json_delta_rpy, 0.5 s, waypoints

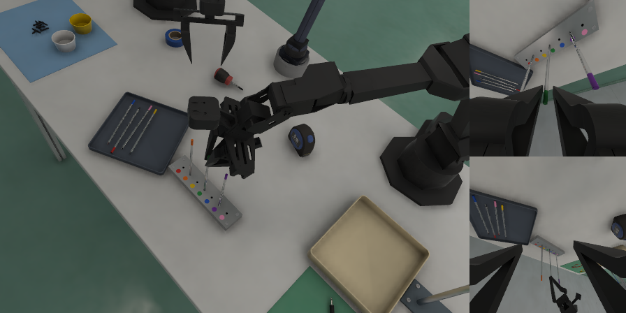R 311 -78 168, 40 37 -84, -68 74 0, 66. L 501 97 149, 34 -35 -87, 69 73 -2, 13. Camera 785 295 713, -48 -25 -84, -63 77 14

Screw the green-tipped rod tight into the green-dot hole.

{"right": {"position": {"x": 0.0, "y": 0.0, "z": -0.4}, "rotation": {"roll": -0.3, "pitch": 0.1, "yaw": 0.1}}, "left": {"position": {"x": 3.0, "y": -1.5, "z": -17.0}, "rotation": {"roll": 1.8, "pitch": -0.4, "yaw": 49.2}}}
